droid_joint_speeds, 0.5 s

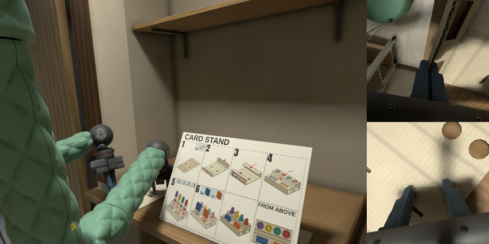R joints 3 4 -24 100 15 -74 -20, 659 10 18, 34 34 -88, 70 -71 0, 45. L joints -5 14 -22 117 32 -102 118, 478 76 59, -10 -33 -94, 99 -9 -8, 2. Torso joints 926. Base. Camera -34 -711 464, 75 63 -18, 63 -77 -6

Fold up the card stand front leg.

[0.00, 0.00, 0.00, 0.00, 0.00, 0.00, 0.00, 0.60, -0.01, -0.02, 0.00, -0.09, 0.02, 0.00, -0.01, 1.00, 0.000, 0.000, 0.000, 0.000]
